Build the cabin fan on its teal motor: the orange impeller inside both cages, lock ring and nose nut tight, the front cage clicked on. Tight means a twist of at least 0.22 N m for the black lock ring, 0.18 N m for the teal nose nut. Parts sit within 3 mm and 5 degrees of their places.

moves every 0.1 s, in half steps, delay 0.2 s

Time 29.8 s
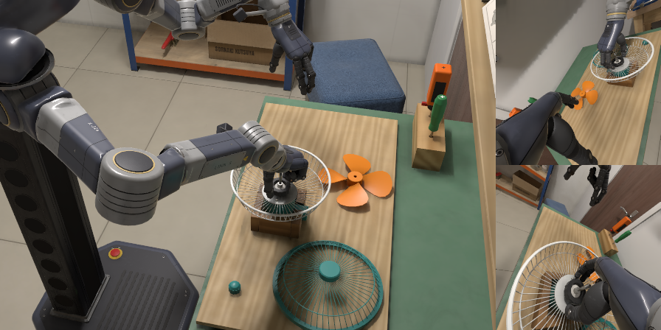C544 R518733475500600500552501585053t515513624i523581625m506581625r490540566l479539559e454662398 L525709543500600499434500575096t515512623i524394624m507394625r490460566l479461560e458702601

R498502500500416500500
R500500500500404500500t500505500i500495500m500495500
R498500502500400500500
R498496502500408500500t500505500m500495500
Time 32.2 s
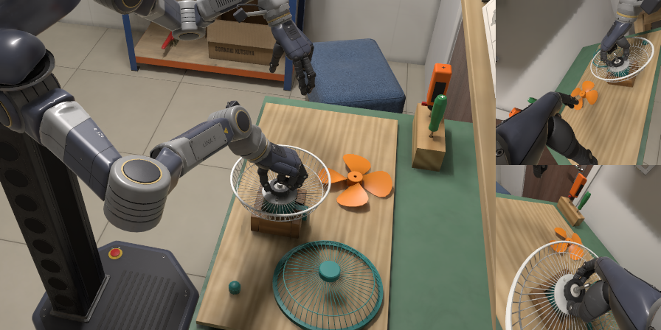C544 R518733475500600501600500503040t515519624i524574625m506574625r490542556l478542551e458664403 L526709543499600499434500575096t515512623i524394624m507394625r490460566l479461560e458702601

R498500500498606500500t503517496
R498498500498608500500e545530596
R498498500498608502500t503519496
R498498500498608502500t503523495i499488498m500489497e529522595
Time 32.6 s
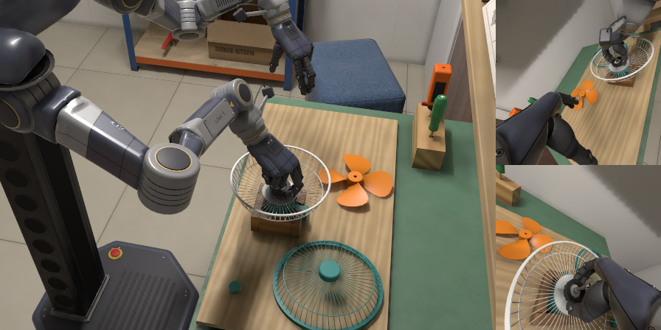C544 R518733475501600501571500430040t516518624i523574625m506574625r490543556l478542551e468671421 L526709543500600499434500575096t515512623i524394624m507394625r490460566l479461560e459702601

R496498499500608500500t503526494i499487498m500488497
R498498500500606500500t503522495i499489498m500490497e515512582
R496500499500584502500t501509499i499495499m500496499e514492564
R498498500500556502500t500499500i500501500m500501500e512480543
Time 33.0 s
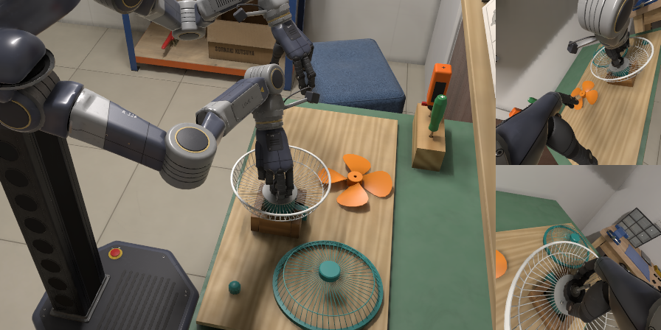C544 R518733475500600500498500400040t516519624i524574625m506573625r490543556l478542551e473675440 L526709543500600499434500575096t515512623i524394624m507394625r490460566l479461560e458702601

R498498500500530500500t500498500i500502500m500502500
Rt500497500i500503500m500503500
Rt501496500i499504500m500503500
Rt500496500i500504500m500504500r500498504l501498502
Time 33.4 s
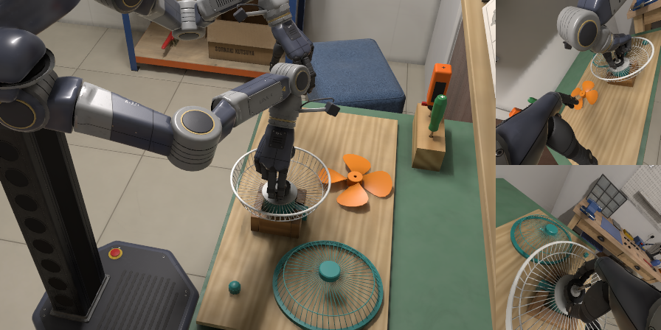C544 R518733475500600500471500404045t515516624i524577625m507576625r490543556l478542551e474673445 L526709543499600499434500575096t515512623i524394624m507394625r490460566l479461560e458702601

Rl501497503
Rm500502500r500498507l500498505
R496498497500496500500l500499504
R496498497500484500500
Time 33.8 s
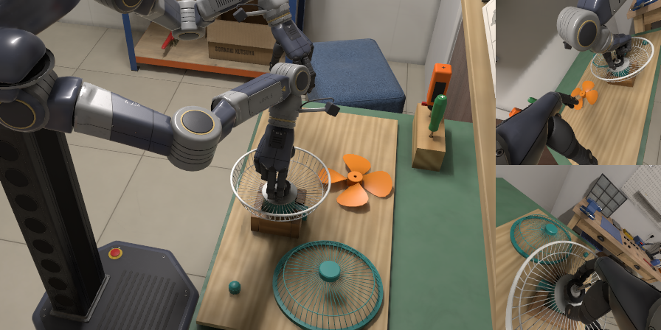C544 R518733475500600500471500404053t515513624i524580625m507580625r490541560l479539554e474673445 L526709543499600499434500575096t515512623i524394624m507394625r490460566l479461560e458702601

R498500498500464500500r500500502l501500502e500490480
R498500500500434500500r500500502
R496498499500410500500r500500502l500500502e493482440
R496498497500402500500l500500502
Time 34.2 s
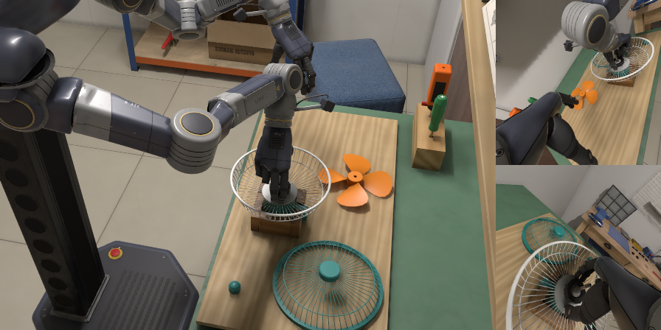C544 R518733475500600500500500400053t515512624i524580625m507580625r490541564l479539558e474671440 L526709543499600499434500575096t515512623i524394624m507394625r490460566l479461560e458702601

R496498497500402500500e484474426
R498500500500402500500
R498498500500402500500e471468419
R496498497500402500500
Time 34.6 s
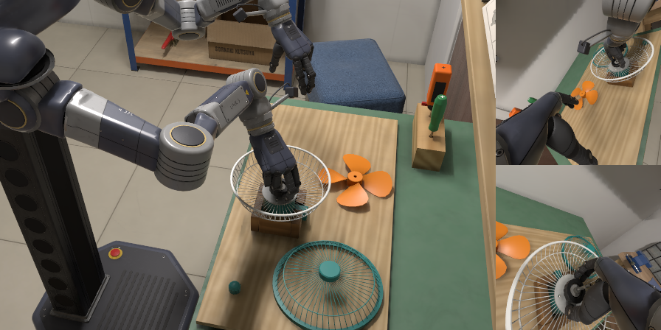C544 R518733475500600500569500428053t515512624i524580625m507580625r490541565l479539559e470666423 L526709543499600499434500575096t515512623i524394624m507394625r490460566l479461560e458702601

R496498497502400500500e454468418
R498500498502400500500
R498498498502406500500e456466441
R498498500502418500500
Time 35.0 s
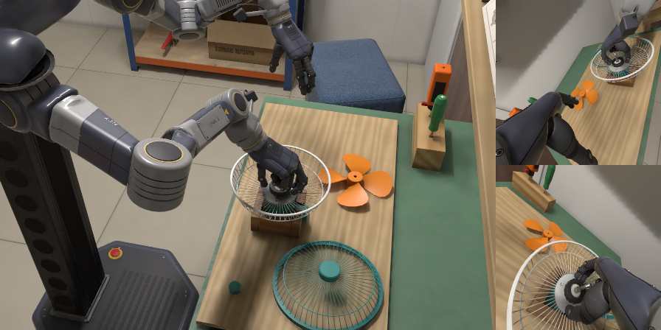C544 R517733475500600499600500497053t515512624i524580625m507580625r490541565l479539559e461659406 L526709543499600499434500575096t515512623i524394624m507394625r490460566l479461560e459702601

R500498500502428500500e485446483 Le503500496
R500498498502436500500
R502496498502446498500e498462502
R502496498502454498500 Le503494505
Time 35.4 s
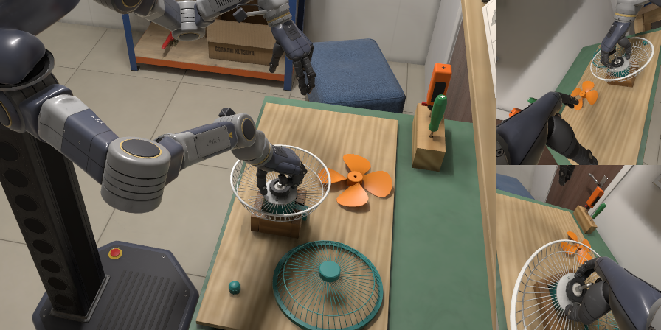C544 R517734475499600499585501552053t515512624i524580625m507581625r490541565l479539559e457649401 L526709543499600499434500575096t515512623i524394624m507394625r490460566l479461560e458702601

R502496498500456500500e492540488
R500498498500452500500e483584481
R498500500500442500500e480612488
R498498500500434498500e490618510
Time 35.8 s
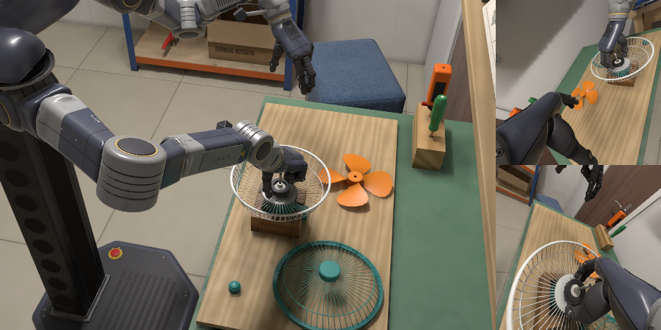C544 R518733475500600500562501579053t515512624i524580625m507581625r490541565l479539559e455655398 L526709543500600499434500575096t515512623i524394624m507394625r490460566l479461560e458701601

R498500500500426500500
R498502500500414500500
R498500502500404500500t500505500i500495500m500495500
R498498502500400500500
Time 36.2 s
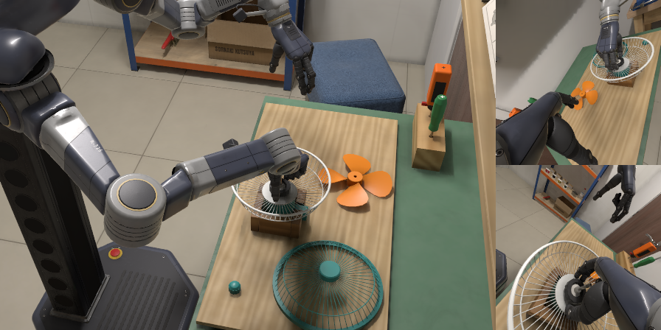C544 R518733474500600500510500600053t515512624i524580625m507581625r490541565l479539559e456673404 L525709543500600499434500575096t515512623i524394624m507394625r490460566l479461560e458701601

R498498500500408500500t500505500i500495500m500495500
R498498500500442500500t500504500i500495500m500495500e538482560
Rt500501500i500499500m500499500
R498498498498512498500t500517497i499493499m500493498r500500499l500500499
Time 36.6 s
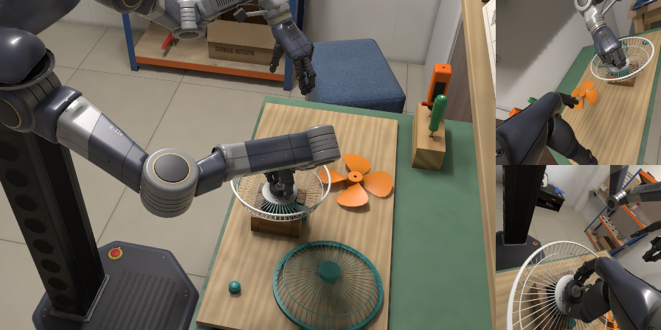C544 R518733475499600501450498587044t516516625i524574626m506575625r490541565l479539559e467672420 L526710543499600499434500575096t515512623i524394624m507394625r490460566l479461560e458702601

R498498498498538498500t501532491i498486496m499486495r500500497l501500497
R496498497498570500500t503540486i498481495m499482493
R498498498498594500500t503535488i498483495m499483494r500500497l501501497e442508422
R498498498500600500500t503534489i498482495m500482494r500500497l501501497
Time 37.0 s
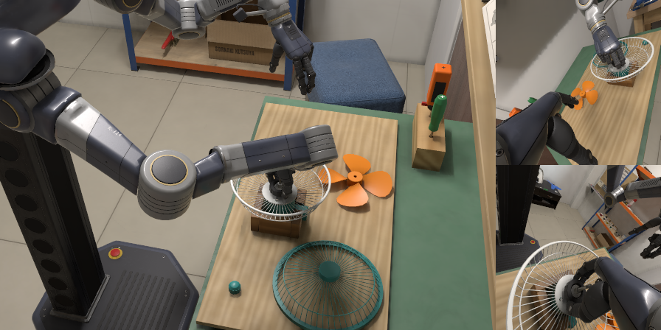C544 R518734475500600500476500597039t516519624i524573625m506574625r490541563l479539557e462674412 L526709543499600499434500575096t515512623i524394624m507394625r490460566l479461560e458702601

R498498500500596498500t502528492i498485497m500486496e459458439
R498498500500580498500t501523495i499488498m500488497r500500497l500500498e485420461
R498498500500560500500t501518496i499491498m500491498l500500498e503410484
R498498498500550500500t501513498i499493499m500493499r500501497l500500498e514412503
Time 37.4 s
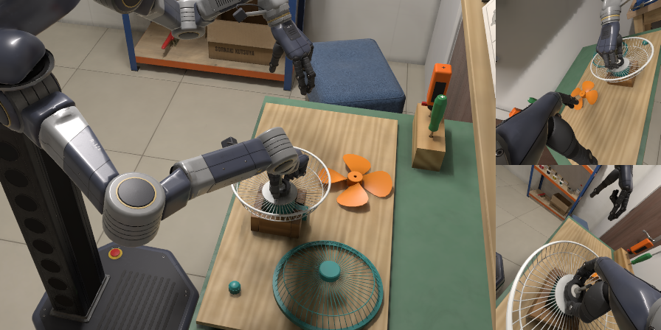C544 R518733475500600500544500590040t515519624i524573625m506574625r490541560l479540554e454665398 L525709543500600499434500575096t515512623i524394624m507394625r490460566l479461560e458702601

R498498498500548500500t501509498i499495499m500494499l500501498
R498498498500548500500t501509499e523420529
R496500497500546500500t501513498i499492499m499492498r499501499
R496500499500542500500t502520496i499489498m499489497l500501499e516460525
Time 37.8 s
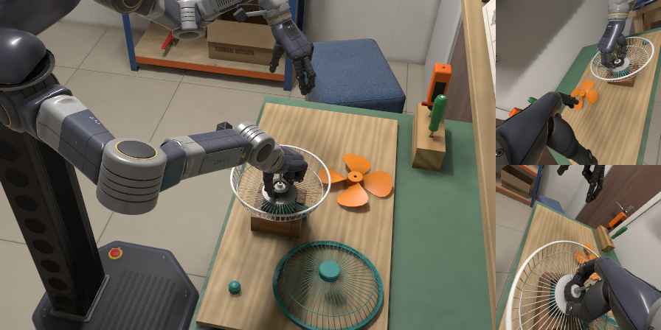C544 R518733475500600500574500567041t516518624i524574625m507575625r490541557l479541552e457646401 L526709543499600499434500575096t515512623i524394624m507394625r490460566l479461560e458701601

R496500499500542500500t502523495i499488498m499487497r499501499
R496498497500544500500t502522495m500488496r500501499
R496500497500556500500t502520496i498489498m500489497e509536504
R496500499500578500500t501518496i498490498
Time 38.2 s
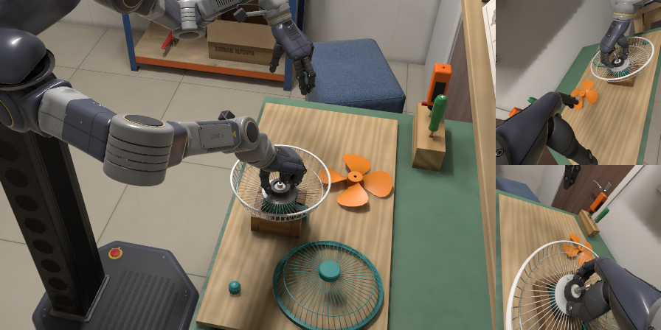C544 R518734475500600500591500541040t516519624i524573626m506574625r490542556l478542551e459644404 L526710543499600499434500575096t515512623i524394624m507394625r490460566l479461560e459702601

R496498499500598500500t501516497m500490497e540542548
R498498500500606500500i499491498
R498498500500608500500e550536583
R496498499500608502500m500491498
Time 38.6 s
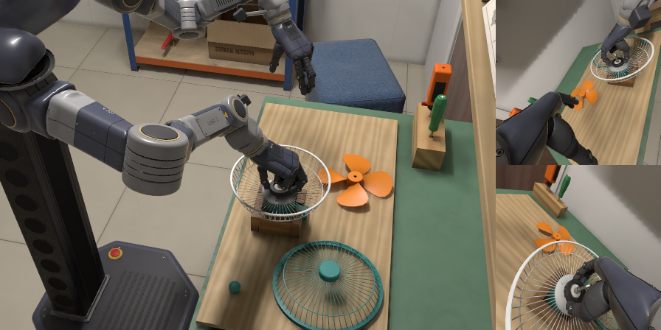C544 R518734475501600500597499474040t516518625i524573625m506574625r490543556l478542551e466653413 L526709543499600499434500575096t515512623i524394624m507394625r490460566l479461560e458701601

R496498499500608502500e535536584
R496498499500608502500
R496496499500608502500e522534586
R496496499500608502500
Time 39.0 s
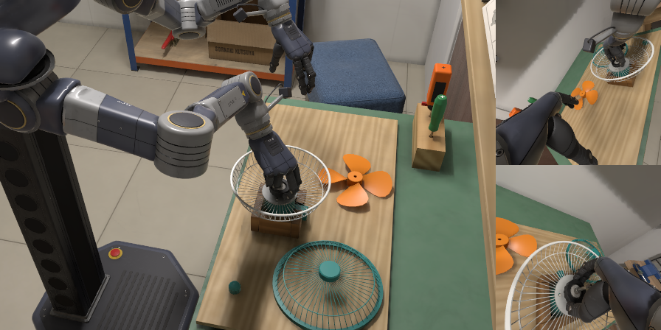C544 R518734475501600500547500412040t516518625i524573625m507574625r490543556l478542551e474661430 L526709543499600499434500575096t515512623i524394624m507394625r490460566l479461560e459702601

R494498501500598502500t501510498i499495499m500495498
R494498501500570500500t500502500i500499500m500499500e504514545
R494496501500536500500t500499500i500501500m500501500
R494496499500500500500t500497500i500502500m500502500
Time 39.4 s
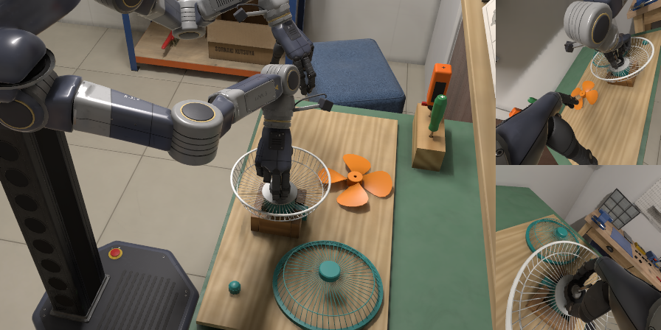C544 R518734475500600499479500402042t515518624i524574625m507575625r490543556l478542551e475667444 L526710543499600499434500575096t515512623i524394624m507394625r490460566l479461560e458702601

R496498499502466500500t500496500i500503500m500503500
R498498500502432500500t500494500i500506500m500505500r500499501l500499501
R498500498500410500500t500497500r500497503e494476446
R496500497500402500500i499503500r500498506l500499504
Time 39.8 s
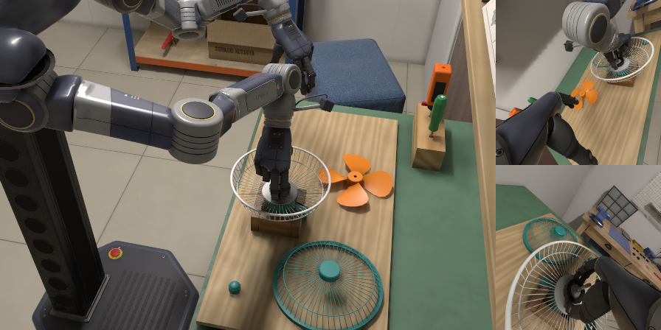C544 R518733475500600500502500400050t515513625i524578626m507579626r490542556l478541551e475665440 L525709543500600499434500575096t515512623i524394624m507394625r490460566l479461560e458702601

R496500497500400500500r500500505l500499504e483466428
R498498498500400500500r500500504l501499506
R498498500500402500500e471466425
R496498499500402500500r500500502l501499504
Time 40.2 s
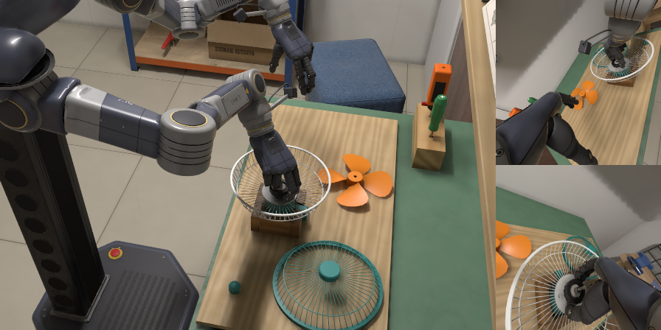C544 R518734475500600500571500430054t515512625i524581626m507581626r490541562l478540556e472658424 L526710543499600499434500575096t515512623i524394624m507394625r490460566l479461560e458702601

R496500499500400500500r500500502l500500502e457468425
R498500498502400500500r500500502
R498498498502408500500r500500502e458464443
R498498498502422500500
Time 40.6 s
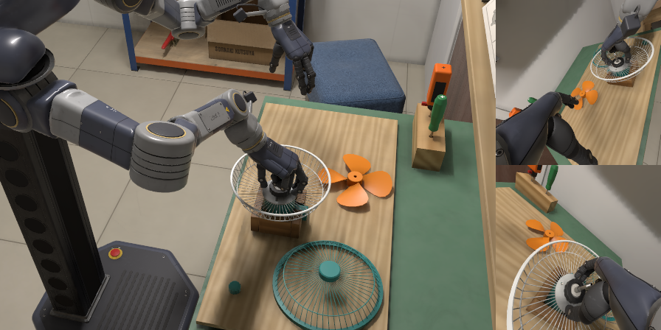C544 R518734475500600499600500499054t515512625i523581626m507581626r490540565l479539559e463651408 L526710543499600499434500575096t515512623i524394624m507394625r490460566l479461560e458702601

R498498500502434500500e486454489
R500498500502440500500e500442512
R502496498502450500500
R504496499502462498500
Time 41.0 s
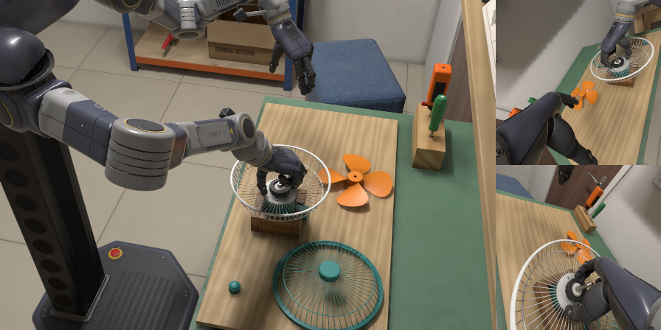C544 R517734475499600499586501551054t515512625i523581626m507581626r490540566l478539560e460640405 L526709543499600499434500575096t515512623i524394624m507394625r490460566l479461560e458701601

R502498498500464498500
R498498498500462498500e477580459
R496498499500460500500e477600461
R498500500500450500500e478616477
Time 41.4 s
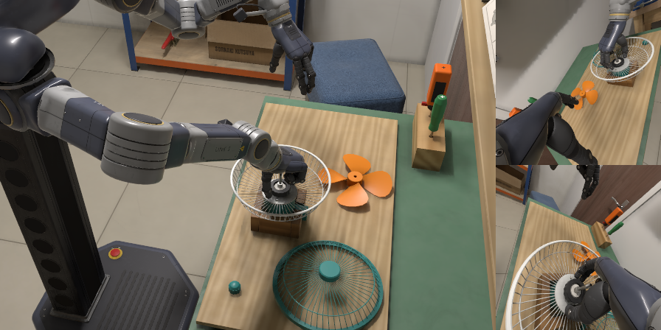C544 R518734475500600500567500574054t515512625i523581626m507581626r490540566l478539560e457646401 L526710543500600499434500575096t515512623i524394624m507394625r490460566l479461560e458702601

R498498500500436500500e486620499
R498500500500428500500e503598525
R498500500500416500500
R496500499498404500500t500504500i500496500m499495500
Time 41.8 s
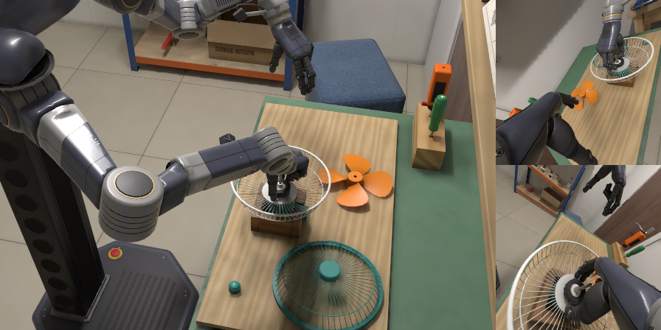C544 R518733475500600500528500596054t515512625i523581626m507581626r490540566l478539560e454670401 L525709543500600499434500575096t515512623i524394624m507394625r490460566l479461560e458702601

R498500502500400500500t500505500i500495500m499494500e564498583
R498498502500406500500t500505500i500495500m500494500
R498496500500438500500t500504500i500495500m500495500
R498498500498474500500t499500500i500499500m500499500
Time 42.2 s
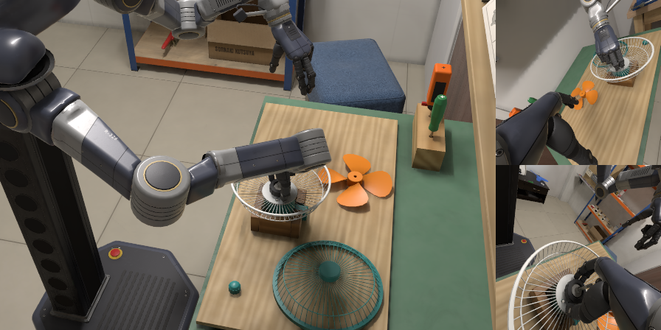C544 R518734475499600501458499591045t515516625i523576626m506576626r490540566l478539560e466672417 L526710543499600499434500575096t515512623i524394624m507394625r490460566l479461560e458702601

Rt500515498i500493499m500493498r500500499l500500499
R498498498498498498500t501531492i499486497m500486495r500500497l501500497
Rt502540486i498481495m499481493
Rt502535489i498484496m499483494r500500497
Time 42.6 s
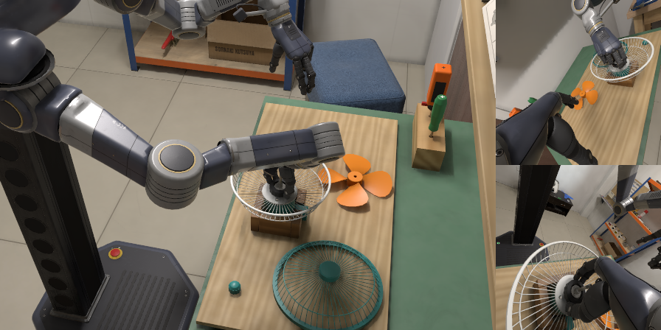C544 R518734475500600501447499585040t517518625i524573625m506574625r490540565l479539558e468671421 L525709543500600499434500575096t515512623i524394624m507394625r490460566l479461560e458702601

Rt501532490i498483496m500482494r500500497l501500498
Rt500526493i499486497m500485496l500500498
R498498500500504500500t500522495i499489498m500488497r500500497l500500498
R498498500500518500500t499515497i499492499m500491498r500500497l500500498
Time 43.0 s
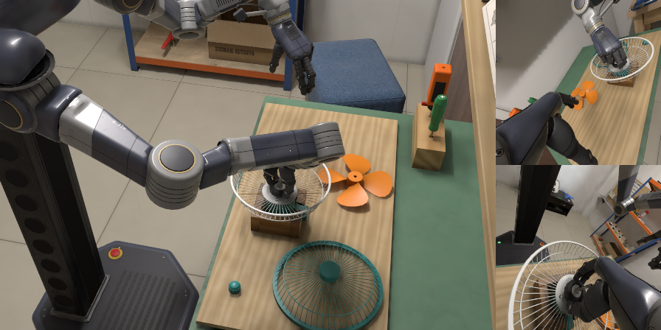C544 R518734475500600500447500585039t517519625i524573625m506573625r490540561l479539555e468671421 L526709543499600499434500575096t515512623i524394624m507394625r490460566l479461560e458702601

R498498500500536500500t499511498i499494499m500493498l500501498e480502466
R498500500498566500500t499508498i499496499m500494498r500501497l500501498
R498500498498592500500t499507499i499497499m500495499r500501499e444504420
R496498497500600498500t500509499i499496500r499502499l500501499
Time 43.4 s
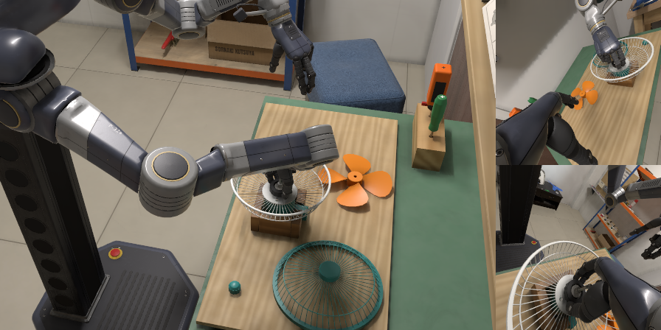C544 R518734475499600499474500597041t516517624i524573625m507574626r490540558l479540553e463672412 L526709543499600499434500575096t515512623i524394624m507394625r490460566l479461560e458702601

R498498498500598498500t501516498i499493499m500492498e455458437
R498498498500580498500t502524495i499489498m499487496e483422462
R498498498500560498500t502523495e503408486
R498498498500550500500t502519496i499490498m499489497r500501499e513408507
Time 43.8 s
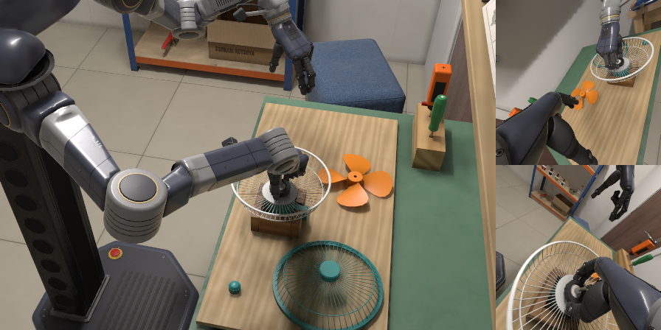C544 R518734475500600500543500590040t515518625i524573626m507574626r490542557l478541552e454663399 L525709543500600499434500575096t515512623i524394624m507394625r490460566l479461560e458702601

R498498498500546500500t502516497i498492498m500490497l500501499
R498500498500546500500t502514498i498493499m500492498e524412535
R498498498500540500500t501513498e527406552
R496498497500536500500
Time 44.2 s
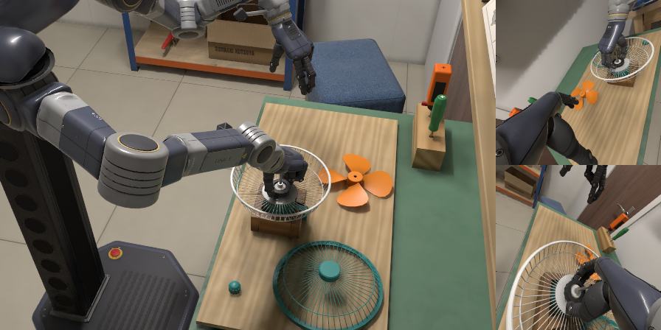C544 R518734475500600500572500569040t516518625i524573625m506574626r490543556l478542551e458643403 L526709543499600499434500575096t515512623i524394624m507394625r490460566l479461560e458701601

R496498497500536500500
R496498497500536500500
R496498497500534500500t500512498i499493499
R496498497500538500500e506528499
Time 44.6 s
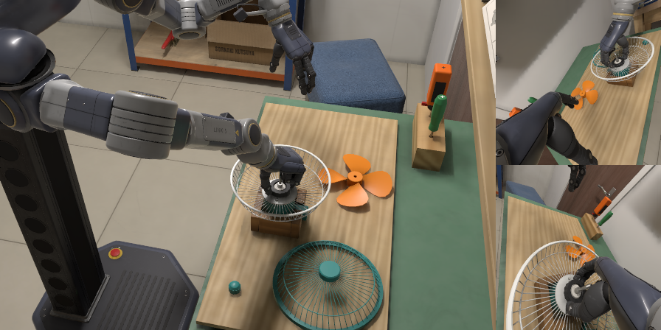C544 R518734475500600500588500548041t516518625i523573626m506574626r490543556l478542551e460637408 L526710543499600499434500575096t515512623i524394624m507394625r490460566l479461560e459702601

R496500497500562500500t500511498m500492498
R498498498500592500500e529544528
R498498498500606500500i499494498e545536561
R498498500498608500500
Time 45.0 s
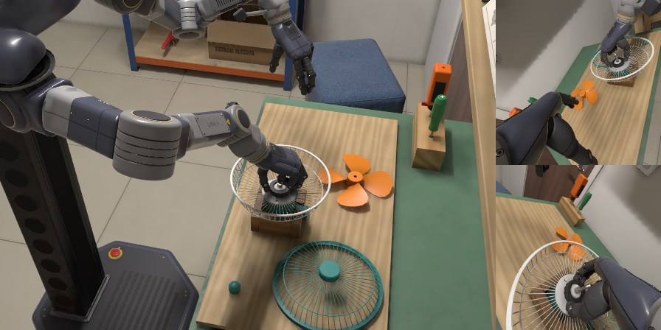C544 R518734475500600501600500502041t516518625i524573626m506574626r490543556l478542551e464645410 L526709543499600499434500575096t515512623i524394624m507394625r490460566l479461560e458702601

R496498499500608500500t501513498i499494499e544534582
R496496497500606500500t501517497i499492499m500491497
R496496499500606502500t501518497m500490497e529538581
R494496499500606502500t501519496i499491498
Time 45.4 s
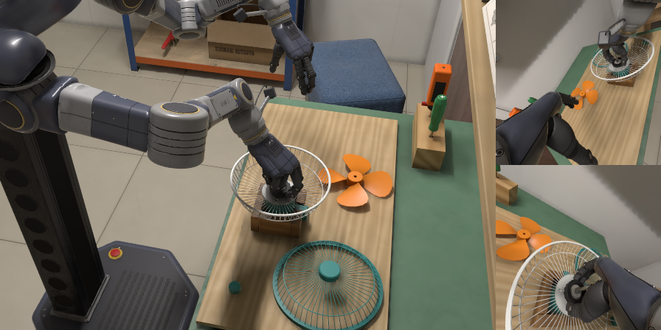C544 R518734475501600501570500428041t516518625i523573626m507574626r490543556l478542551e473653426 L526710543499600499434500575096t515512623i524394624m507394625r490460566l479461560e459702601

R494496499498606500500m499490497e515538572
R496496499500604500500t501514498i499493499m499492498
R494496499500580500500t500505499i500498499m500497499
R494496499500550500500t500499500i500501500m501500500e502510531
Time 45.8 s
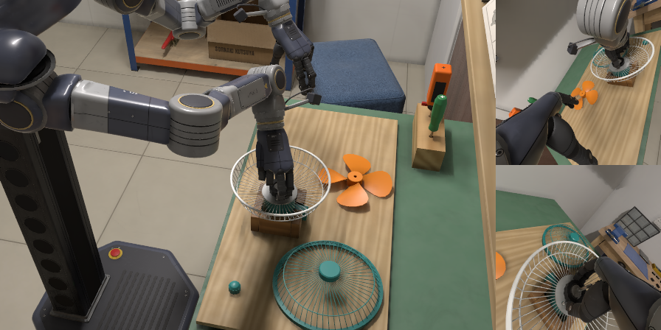C544 R518734475500600500496500400040t516518625i524573626m506574626r490543556l478542551e476661442 L526710543499600499434500575096t515512623i524394624m507394625r490460566l479461560e459702601

R496496499500514500500t500498500i500502500m500502500
R496496499500480500500t499497500i499503500m500503500
R496498499500442500500t499496500i499504500m500504500
R500498498500414500500t499496500i500506500m500505500r500498504l500500502e495472452
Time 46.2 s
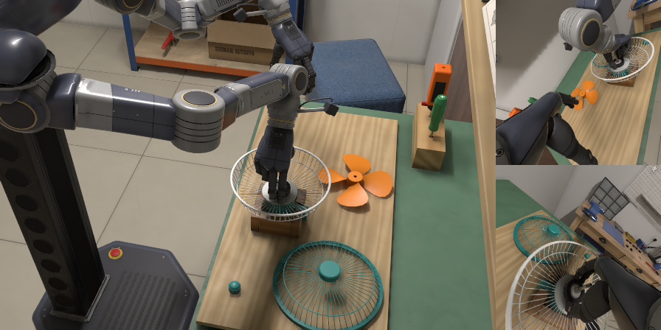C544 R518734475500600500481500402046t516516625i524576626m507576626r490543556l478542551e476662445 L526709543500600499434500575096t515512623i524394624m507394625r490460566l479461560e459702601

R500498498500402500500i500504500r500499504l501498505
R498500498500400500500t499499500r500497505l501496505e486466434
R496500497502402500500r500499506l501498505e481464427
R496498497502402500500i500499500m500500499l500500503e473462426
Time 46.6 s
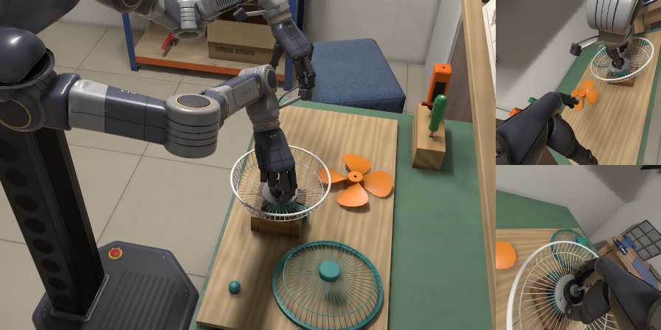C544 R518734475500600499550499413054t516512625i523581626m507581626r490541561l478540555e474655432 L526709543499600499434500575096t515512623i524394624m507394625r490460566l479461560e458701601

R496498497500402500500t500501500l500500503
R498498500500402500500r500500502e463470428
R498498500502400500500e456466429
R496500497502402500500e457468439
